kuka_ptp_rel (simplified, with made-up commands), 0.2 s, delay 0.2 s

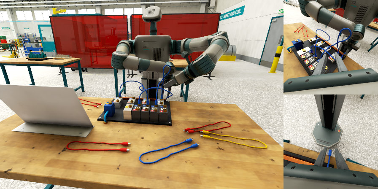R joints 84 -4 -102 108 -79 76 -80, 305 124 889, -36 -6 -93, -16 99 0, 34. L joints 100 26 -118 62 -18 98 83, 596 130 1076, -66 -51 -55, -72 65 26, 34. Torso joints 732. Base. Camera 1429 88 1327, -93 -12 -36, -13 99 0

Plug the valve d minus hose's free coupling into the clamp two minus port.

R: PTP_REL {A1 -0.49, A2 -0.05, A3 -0.44, A4 -0.56, A5 -0.53, A6 -0.18, A7 -0.12}
